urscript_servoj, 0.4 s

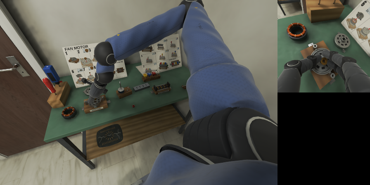R joints 111 47 -111 138 -60 -27 -134, 668 -128 81, 54 23 -81, 59 -79 17, 7, tips 0 -17 176, 15 4 177, -15 20 178. Torso joints 569. Base. Camera 120 -58 569, 57 -45 -69, -62 -79 0
servoj([1.9420, 0.8124, -1.9459, 2.4010, -1.0546, -0.4716, -2.3374])
rq_move(244)
set_thumb([0.000, -0.017, 0.176])
set_index([0.015, 0.004, 0.177])
set_middle([-0.015, 0.020, 0.178])
set_torso([0.569])
set_base([0.000, 0.000, 0.0000])

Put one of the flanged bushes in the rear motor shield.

servoj([1.9459, 0.7458, -1.9811, 2.3947, -1.0963, -0.5174, -2.2861])
rq_move(255)
set_thumb([0.000, -0.014, 0.175])
set_middle([-0.015, 0.015, 0.177])
set_torso([0.570])
set_base([0.000, 0.000, -0.0004])
